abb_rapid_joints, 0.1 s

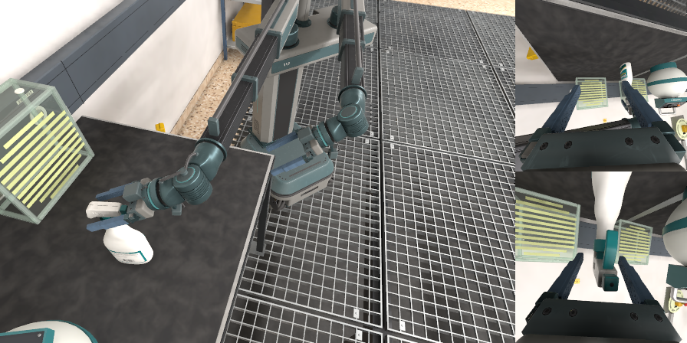R joints 47 238 228 -68 -71 82, 544 -1005 1073, -41 -84 -36, 90 -44 -1, 67. L joints -42 184 223 56 -75 -80, 575 -550 1028, -34 -76 -55, 91 -41 0, 80. Torso joints 671. Camera 1017 -892 1662, -52 35 -78, 51 86 3
T_ROB_R: MoveAbsJ [47.0,237.7,228.5,-67.9,-70.7,82.1], vmax, fine, tool0;
T_ROB_R: g_MoveTo 67.5;
T_ROB_L: MoveAbsJ [-41.6,183.8,223.4,55.5,-75.2,-80.3], vmax, fine, tool0;
T_ROB_L: g_MoveTo 80.0;
Set_torso [671.2];

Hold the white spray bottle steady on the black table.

T_ROB_R: MoveAbsJ [47.0,237.5,229.5,-68.0,-70.7,82.1], vmax, fine, tool0;
T_ROB_R: g_MoveTo 27.5;
